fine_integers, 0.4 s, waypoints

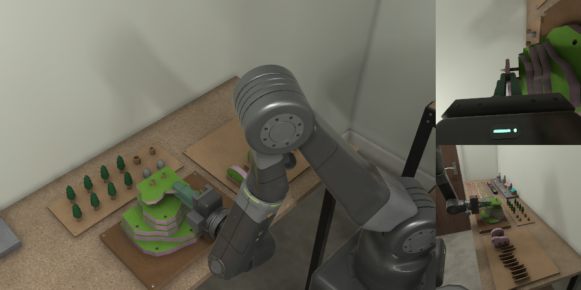R 471 238 122, 100 0 -4, -4 0 -100, 9. Base. Camera -144 697 972, 53 -50 -68, -69 -72 -1
47107,23807,12205,-12408,12444,-11901,891,0,0,0

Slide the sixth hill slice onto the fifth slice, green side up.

47044,23819,11910,-12468,12575,-11794,1992,-2,4,1
